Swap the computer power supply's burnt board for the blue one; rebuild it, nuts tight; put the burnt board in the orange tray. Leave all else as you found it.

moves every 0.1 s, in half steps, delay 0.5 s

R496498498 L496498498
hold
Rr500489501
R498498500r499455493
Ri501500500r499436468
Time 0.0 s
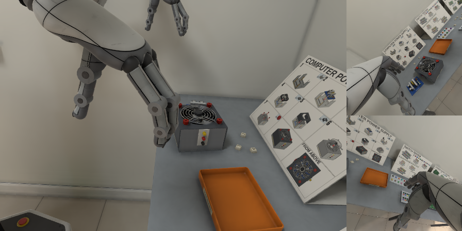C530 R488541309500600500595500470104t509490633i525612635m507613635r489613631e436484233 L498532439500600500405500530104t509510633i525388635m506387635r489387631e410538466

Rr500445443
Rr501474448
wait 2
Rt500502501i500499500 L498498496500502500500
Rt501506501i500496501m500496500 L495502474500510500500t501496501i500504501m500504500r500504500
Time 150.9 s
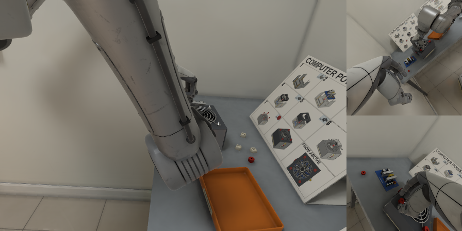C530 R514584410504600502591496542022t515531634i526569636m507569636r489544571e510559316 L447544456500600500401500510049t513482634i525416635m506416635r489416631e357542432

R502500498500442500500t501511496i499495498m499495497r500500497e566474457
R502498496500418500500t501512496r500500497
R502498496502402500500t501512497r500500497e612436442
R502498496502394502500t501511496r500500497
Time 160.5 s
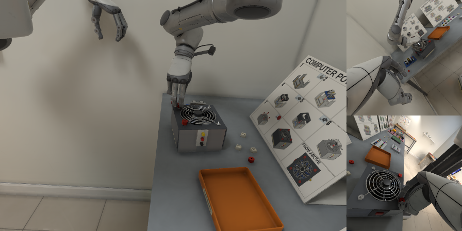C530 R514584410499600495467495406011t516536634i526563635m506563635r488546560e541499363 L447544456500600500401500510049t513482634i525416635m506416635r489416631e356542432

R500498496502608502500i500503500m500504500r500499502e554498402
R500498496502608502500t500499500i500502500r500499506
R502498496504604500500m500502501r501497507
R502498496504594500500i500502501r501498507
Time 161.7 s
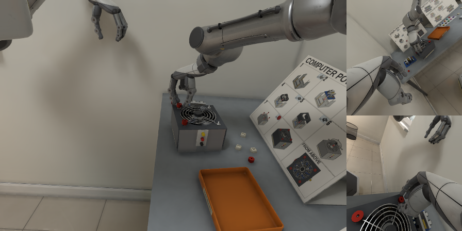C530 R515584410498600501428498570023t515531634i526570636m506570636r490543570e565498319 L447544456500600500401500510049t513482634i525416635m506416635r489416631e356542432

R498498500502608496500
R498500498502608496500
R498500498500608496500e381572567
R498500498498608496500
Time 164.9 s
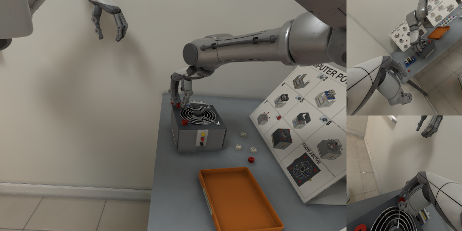C530 R514585410498600503432496573009t516537634i526563635m506560635r489544563e564502316 L448544456500600500401500510049t513482634i525416635m506416635r489416631e356542432

R498496498496392500500t499508498e438506610
R498496498498392500500t499508498i499494498m500495498
R498498498498392498500t499509497
R498498498498394498500t499509497e434494585
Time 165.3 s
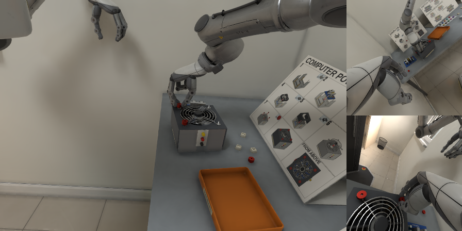C530 R514585410497600502402496522009t516538634i525564635m506561635r489545561e562496331 L447544456500600500401500510049t513482634i525416635m506416635r489416631e356542432

R498496498498408498500t498509497
R500496498498426498500t498509497
R500498498498454498500t498509497
Rt498509497
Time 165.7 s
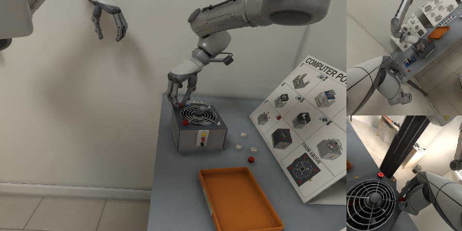C530 R514585410495600499415495448010t516537634i525564635m506560635r489547560e551499350 L447544456500600500401500510049t513482634i525416635m506416635r489416631e356542432

Rt498509498
Rt498509498
Rt498507498i499495498m500496498
R500494496500512498500t499503499i500498499m500498499
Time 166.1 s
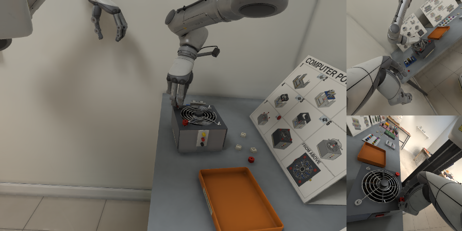C530 R514585410497600496464495407009t516537634i525563635m506560635r489547560e541497362 L447544456500600500401500510049t513482634i525416635m506416635r489416631e356542432

R500492496500530500500t500500499i500501500m500501500
R502492496502558500500t500500499e525500475
R502494496502586500500t500499500i500501500m500501500e540502458
R502496496502602500500t500499500i500501500
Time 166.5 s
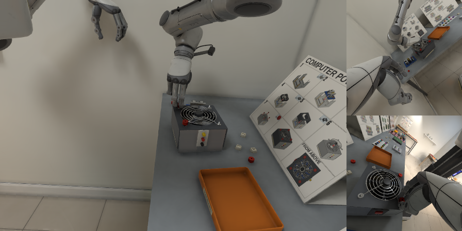C530 R514585410498600495472495404009t516537634i525564635m506560635r489547560e540497364 L447544456500600500401500510049t513482634i525416635m506416635r489416631e356542432

R500498496502608502500t500498500i500502500m500502499e557508420
R500498496502608502500t499497500i500504500m500504499
R500498496502608502500m500505500r500499502e556498404
R500498494502608502500i500503500m500506500r500499505
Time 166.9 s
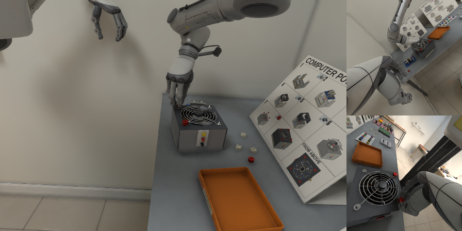C530 R514584410498600496445496417012t516535634i525565635m506562636r489547560e543497361 L447544456500600500401500510049t513482634i525416635m506416635r489416631e356542432

R502498496502608502500r500499506e546482408
R500500496504596502500m500503500r500499506
R498498496504580502500r500499505
R496498496504570502500t500499500r500498504
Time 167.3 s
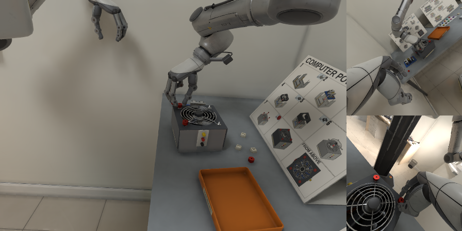C530 R514584410497600498402497478017t516533634i525568635m506565635r489547560e554498345 L447544456500600500401500510049t513482634i525416635m506416635r489416631e356542432

R492498496504570502500r500499503e501562424
R490498496504572502500r500499502e482618403
R496500494504578500500e460642404
R498500496504588498500
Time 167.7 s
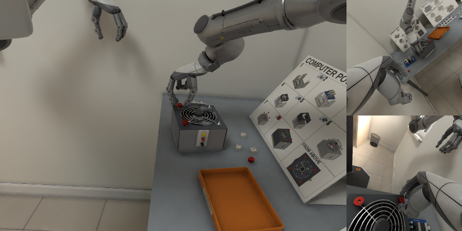C530 R515584410497600501412497548022t516532634i525570635m506570635r489545567e564494328 L447544456500600500401500510049t513482634i525416635m506416635r489416631e356542432

R500500498504600498500
R498498500504608498500
R498498500502610498500e394626502
R498500498500610496500
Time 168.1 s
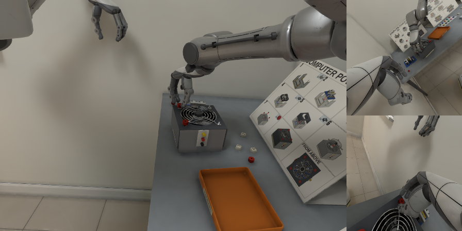C530 R514584410497600502447497585023t515531634i525570635m506570635r489544571e564504314 L447544456500600500401500510049t513482634i525416635m506416635r489416631e356542432

R498500498500608496500
R496498500500608496500e383572569
R496500498500604496500
R496500498498570496500
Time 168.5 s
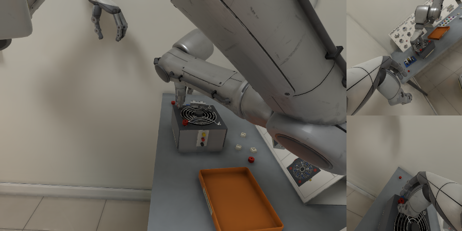C530 R514584410499600504515496599023t515531634i525570635m506570635r489543571e549533301 L447544456500600500401500510049t513482634i525416635m506416635r489416631e356542432

R496500498498530496500
hold
hold
R500498496
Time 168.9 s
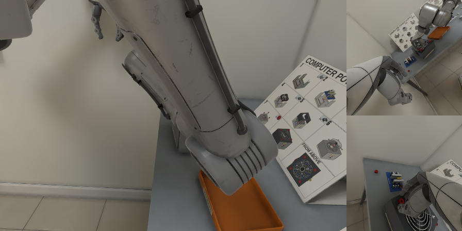C530 R514584410502600503580496560023t515531634i525570635m506570635r489543571e526552310 L447544456500600500401500510049t513482634i525416635m506416635r489416631e357542432

hold
R498498498500498500500t500502500i500498500m500498500
R500502498500496500500t501504500i500496500m500496500
R500502498500496500500
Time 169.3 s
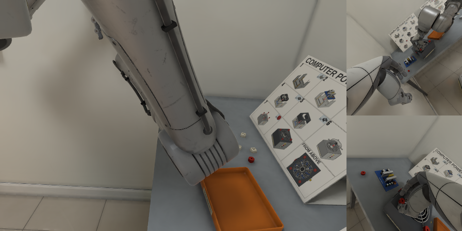C530 R514584410504600502591495541023t515531634i525570635m506570635r489543571e516556316 L447544456500600500401500510049t513482634i525416635m506416635r489416631e357542432

R500502496500496500500i500496500m500496500
R500500496500492500500t500503500i500496500m500496500
R500498496500488500500t500498500i500496500m500496500
R500498498500478500500i500496500m500496500e531488485
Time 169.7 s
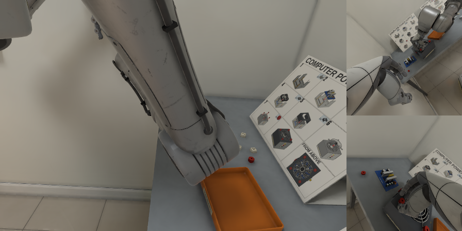C530 R514584410504600502591495542021t516532634i525569635m506569635r489543571e516556317 L447544456500600500401500510049t513482634i525416635m506416635r489416631e356542432

R502500498500456502500t500503499i500500499m500500499
R502498498500432502500t501508498i499498499m500498498r500500497
R500498496502410502500t501512497i499497498m500497498e598442444
R500498496502398502500t501510498r500500497
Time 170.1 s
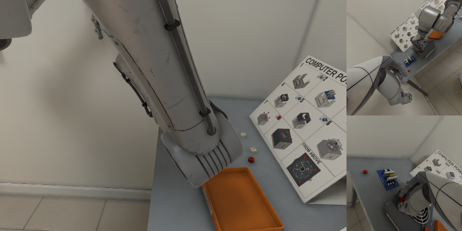C530 R514584410504600502588495546014t516535634i525564635m506564635r489543571e517556316 L447544456500600500401500510049t513482634i525416635m506416635r489416631e356542432

R502496496502394502500t500509498r500500497
R504496498502394502500t500508498m500496499r500500497e607388482
R502498500502394502500t500509498r500500497
R502496500500398504500t500509498r500501497
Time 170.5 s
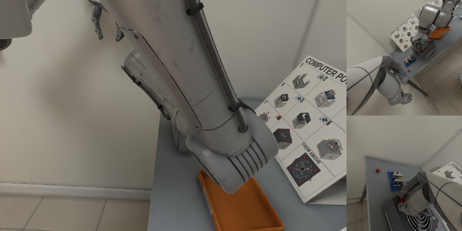C530 R514585410503600502566496575012t516535634i525562635m506563634r489543570e526552310 L447544456500600500401500510049t513482634i525416635m506416635r489416631e357542432

R502496500500406504500t500509498r500501497
R502496500500412504500t500509497i500498500r500501497
R502498500500422504500t500509497r500501497
R506496502500432502500t500510497m500497499e508394600
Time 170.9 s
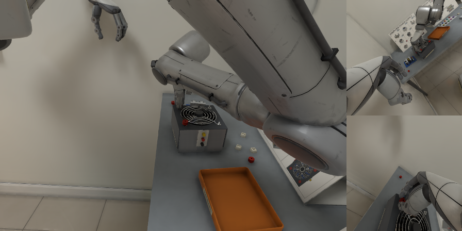C530 R514585409501600504496496600010t516536634i525561634m506563634r489543566e548533302 L447544456500600500401500510049t513482634i525416635m506416635r489416631e357542432

R504496502498434500500t500509497r500501499e489470566
R500498500498422500500t499508498m500496498r500502499
R496498498498406502500t499507498i499496498
R496496500498396502500t499507498
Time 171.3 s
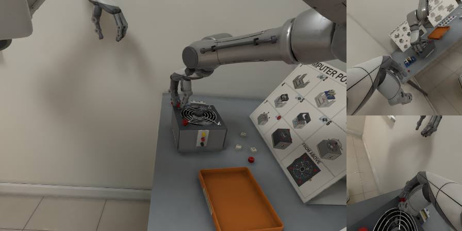C530 R514585409498600503434496575010t516536634i525561634m506562634r489545562e564504314 L448544456500600500401500510049t513482634i525416635m506416635r489416631e357542432

R494496500498392502500t499507498i499497499
R494496500498392500500t499508497e440510606
R494496500496392498500t499508498
R494496500498392498500t499509497m500497499
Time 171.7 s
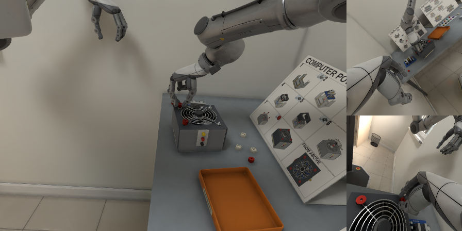C530 R515585409497600502405496532010t516537633i526562635m506563635r489546560e564493328 L447544456500600500401500510049t513482634i525416635m506416635r489416631e356542432

R494496498498394498500t499509497e434490589
R496498498498406498500t499509498e443480576
R498496498498424498500t499509498
R498496498498450498500t499508498
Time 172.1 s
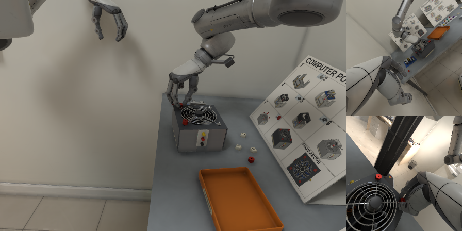C530 R515585410495600499409496458010t516536634i525561634m506563634r489547560e555498345 L448544456500600500401500510049t513482634i525416635m506416635r489416631e356542432

Rt499509497
Rt499508497
Rt499506498i500498499m500498499
Rt498505498i500499499
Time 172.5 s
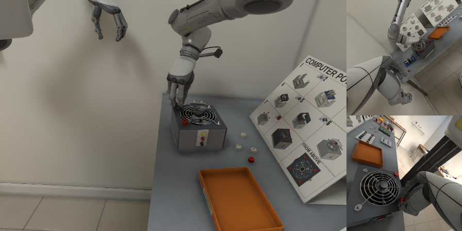C530 R514585410497600497458496410010t516536634i525562635m506563635r489547560e543496361 L447544456500600500401500510049t513482634i525416635m506416635r489416631e356542432

Rt498505498
R498498496t498505499r500499501
R498496494t498505499
Rt498506499i499498500
Rt499506498
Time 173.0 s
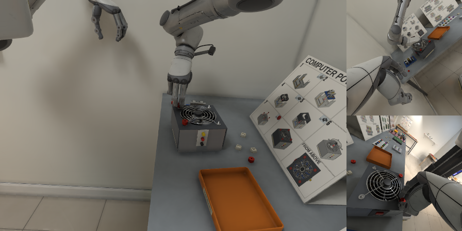C530 R514585410499600495472495404010t516536634i525562635m506563635r489547560e540495365 L447544456500600500401500510049t513482634i525416635m506416635r489416631e356542432

Rt499506498
Rt499507498
R498496496500504500500t499504499m500498500
R498494496500518500500t500501500i500499500m500499500
R500492498500540500500t500499500i500501500m500501500
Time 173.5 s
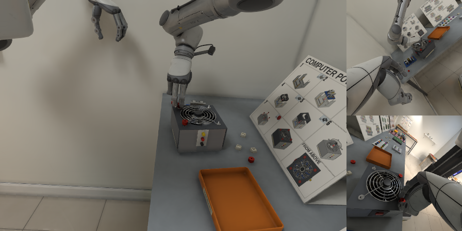C530 R514584409499600495472495404011t516536634i525562635m506563635r489546561e540495365 L447544456500600500401500510049t513482634i525416635m506416635r489416631e356542432

R500492498502570500500e529504469
R502496496502594500500t500499500i500501500m500502500e546502448
R502498496502604502500t500498500i500501500m500502500
R502500496502608502500t499497500i500504500m500504500e559502416
R502498496502608502500m500503500
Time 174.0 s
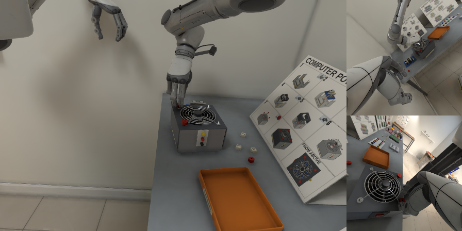C530 R514584409499600495463495407012t516535634i525562635m506563635r489546561e541495364 L447544456500600500401500510049t513482634i525416635m506416635r489416631e356542432

R502498496502608502500t500499500
R502498494502608502500i500503500m500502500r500498504e550484410
R502498496502602500500t500499500r500498507
R500498496504584500500i500503500r500498507
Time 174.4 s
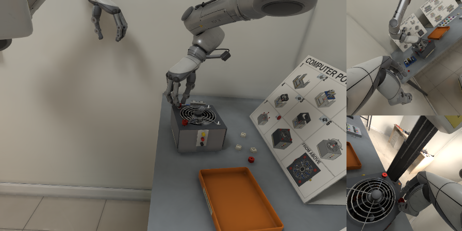C530 R514584410497600498409496458016t516533634i525564635m506566635r489546561e553495349 L447544456500600500401500510049t513482634i525416635m506416635r489416631e356542432

R498498496504566502500m500501500r500499506e519454475
R498498496504556502500e513480473
R494498496502556502500r500500503e509550432
R492500494502564502500
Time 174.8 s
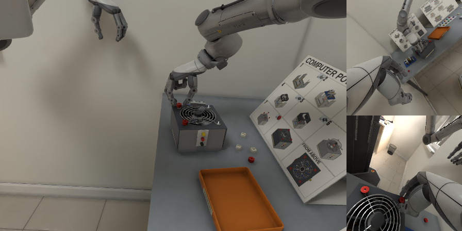C530 R514584409497600500403497524020t516532634i525568635m506569635r489545563e561493335 L447544456500600500401500510049t513482634i525416635m506416635r489416631e356542432

R498500494504570500500
R500500496504578498500
R498500498504592498500
R500500500504604496500
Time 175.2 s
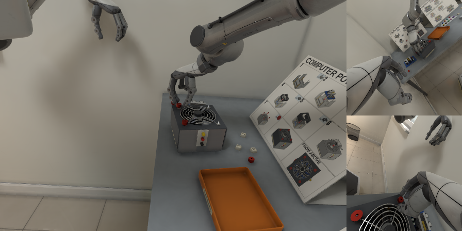C530 R514583410497600501425497566023t515531634i525570635m506570635r489543570e566485328 L447544456500600500401500510049t513482634i525416635m506416635r489416631e356542432

R500498500502608496500
R498498500502608496500
R498500498502608496500e394602540
R498500498500610496500
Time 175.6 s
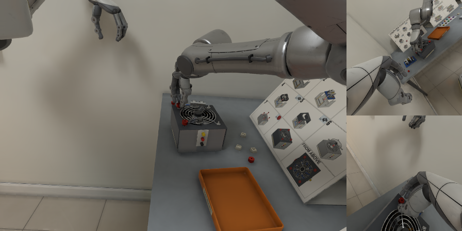C530 R514583409498600503477497597023t515531634i525570635m506570635r489544571e559518305 L448544456500600500401500510049t513482634i525416635m506416635r489416631e356542432

R498500498500608496500e387570575
R496500498498588496500
R496498498498548496500
R498498498498516496500
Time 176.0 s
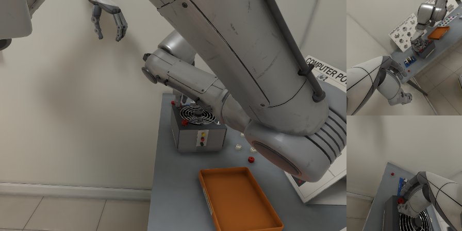C530 R514583409500600504543496590023t515531634i525570635m506570635r489544571e544538304 L447544456500600500401500510049t513482634i525416635m506416635r489416631e356542432

hold
R502498496
hold
hold
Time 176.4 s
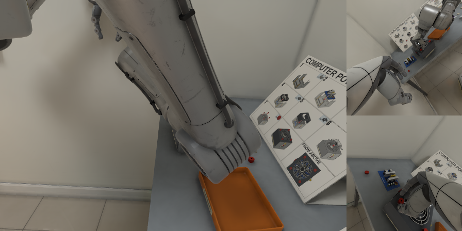C530 R514584409503600503590496544023t515531634i525570635m506570635r489544571e523553315 L447544456500600500401500510049t513482634i525416635m506416635r489416631e357542432

R502500500
hold
hold
hold
R500500496500498500500t500502500i501499500m500498500
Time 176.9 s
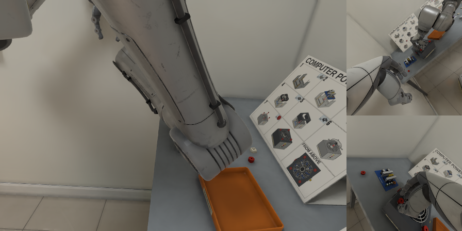C530 R514583409504600502591495542023t515531634i525570635m506570635r489544571e520554317 L447544456500600500401500510049t513482634i525416635m506416635r489416631e357542432

R500502496500496500500t501504500i501497500m500496500
R500502498500494500500
R500500498502494500500t500499500i500497500m500496500
R500500498502492500500i500497500m500496500
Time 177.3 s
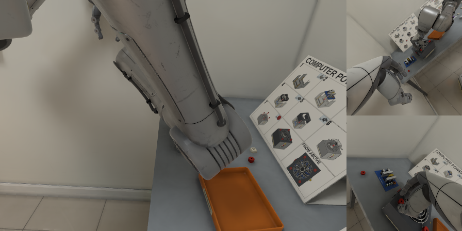C530 R514584410504600502591495542023t515531634i525570635m506570635r489544571e520554318 L447544456500600500401500510049t513482634i525416635m506416635r489416631e356542432

R500500498500484500500i500497500m500496500
R500498498500464500500i500496500m500496500e543478476
R502498496500442502500i500496500
R502500496500418502500i500496500
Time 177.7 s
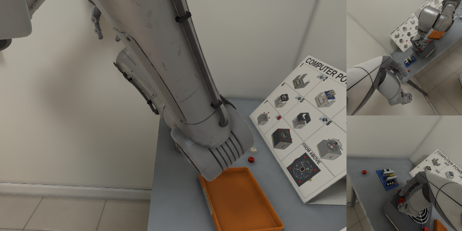C530 R514584410504600502589495545018t516533634i526568635m506566635r489544571e521553317 L447544456500600500401500510049t513482634i525416635m506416635r489416631e357542432

R502498496500402502500t500505500i499500500r500500499e602426444
R500498496502394502500t501510498i499499499m500497499r500500497
R500498496502394502500t501512497i499497499m500495498e603392472
R500496496502394504500t501510497m500496498r500500497
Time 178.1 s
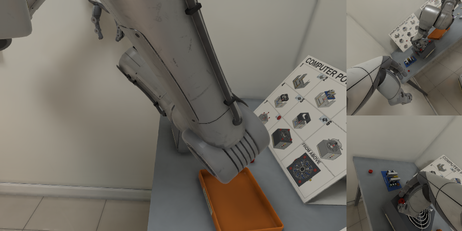C530 R514584410504600502579495560016t515531634i526564635m506562635r489544571e525552314 L447544456500600500401500510049t513482634i525416635m506416635r489416631e357542432

R500496498500394504500t500510497i499494498m500496498r500500497
R500496498500402504500t500509498i499493498r500500497
R500496498500412504500t500508498r500500497
R500496498500424504500t500508498r500501497
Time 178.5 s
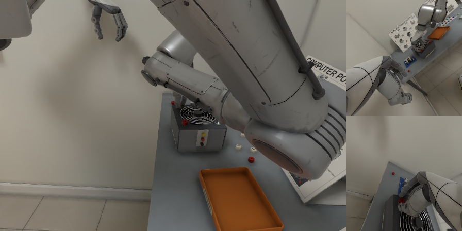C530 R514585410502600504522496597011t516534634i525563635m506560635r489544570e544538304 L447544456500600500401500510049t513482634i525416635m506416635r489416631e356542432

R504496498498438502500t500509498r500501497e512362607
R506496498498446500500t500509498r500501497e495428576
R502496498498448500500t500508498i498493497r500501497
R498496496498436502500t500507498
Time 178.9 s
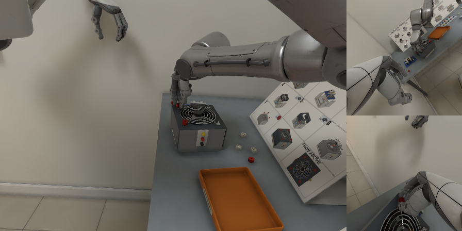C530 R514585410499600504452496587009t516536633i526562635m507559634r489544566e562511309 L448544456500600500401500510049t513482634i525416635m506416635r489416631e356542432

R498498496498416502500t500507498r500501499
R496496496498400502500t499507498r500501499
R496496498498394500500t499507498e450530588
R496496498498392500500t499508498
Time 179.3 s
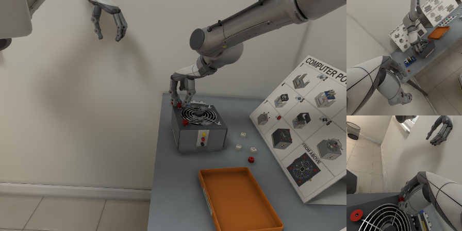C530 R515585410497600503419496558009t516536634i526563636m507559634r489545562e566487327 L447544456500600500401500510049t513482634i525416635m506416635r489416631e356542432

R496496498498392500500t499508498e436506601
R498496498498392498500t499508498
R498496498498392496500t499508498m500497499
R498496498498400496500t499508498e439496574
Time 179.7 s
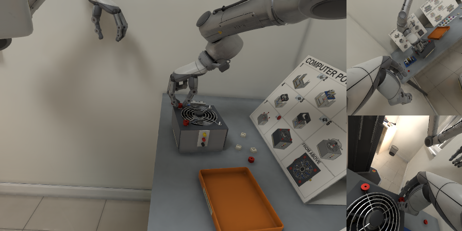C530 R514585409495600501400495501009t516536634i526563635m507559634r489546560e561494336 L448544456500600500401500510049t513482634i525416635m506416635r489416631e356542432

R500496498498418498500t499508498
R500496500498444498500t499508498
R500496498498472498500t499508497
R500498498t499508497
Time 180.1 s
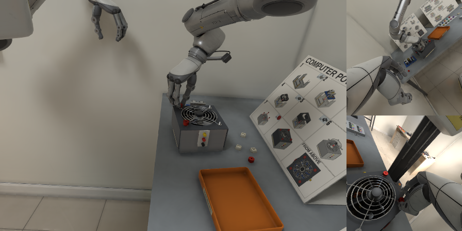C530 R514585409496600498428496431009t516536634i526563635m507559634r489546560e550495354 L447544456500600500401500510049t513482634i525416635m506416635r489416631e356542432

Rt499506498i499494498
Rt498504499m500498499
R500494498500506500500t499502499i499497499m500499499
R500492498500522500500t500501500i499500500m500499500
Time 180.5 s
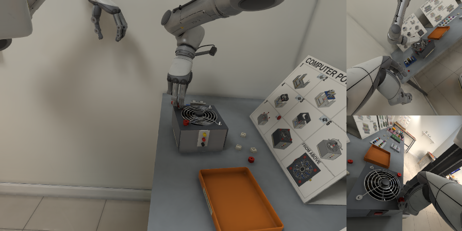C530 R514584410498600496470496405009t516536634i526563635m507559635r489546560e541495364 L447544456500600500401500510049t513482634i525416635m506416635r489416631e356542432

R500492496500546500500t500500499i500501500m500501500e517498485
R500494496500576500500t500499500e534500463
R502496496502598500500i500501500m500502500
R502498494502606500500t500499500e557508428
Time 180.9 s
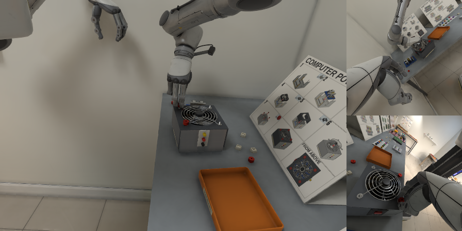C530 R514584410498600495471495405010t516535634i526563635m507559635r489546560e540495365 L447544456500600500401500510049t513482634i525416635m506416635r489416631e356542432

R502498494502608502500t499496500i500504500m500505500
R500498496502608502500i500504500m500504500e558496410
R500498496502608502500
R500498496502608502500i500502500m500504500r500498504e547480416
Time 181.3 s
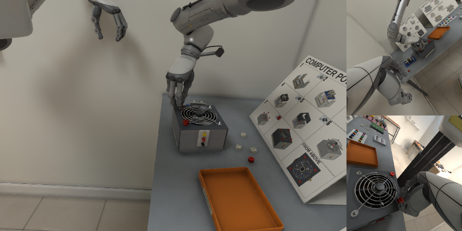C530 R514584410498600496436496423012t516534634i526564635m507560635r489546560e544494361 L447544456500600500401500510049t513482634i525416635m506416635r489416631e356542432

R500498494502598502500t500501500m500505500r500499506
R500496496504576502500i500501500r500499506e526462457
R498498498504560502500i500501500r500499506e515450487
R498498498504552502500r500499505e511470486
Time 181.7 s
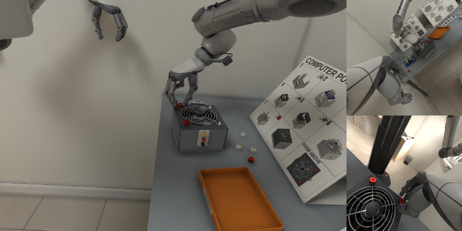C530 R514584410497600499401497489020t515530634i526568635m507565635r489546560e556494344 L447544456500600500401500510049t513482634i525416635m506416635r489416631e356542432

R494498496502552502500r500499504e510536446
R492500492502558502500
R496500492504564500500
R500500494504570498500r500500501
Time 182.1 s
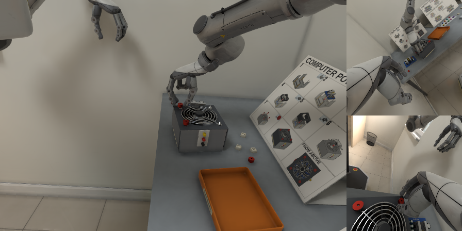C530 R514584410497600501414497550023t515531634i526569635m507569635r489545566e564487331 L447544456500600500401500510049t513482634i525416635m506416635r489416631e356542432

R500500498502584498500
R498500500502598498500
R500500498504608498500
R500500498504610498500
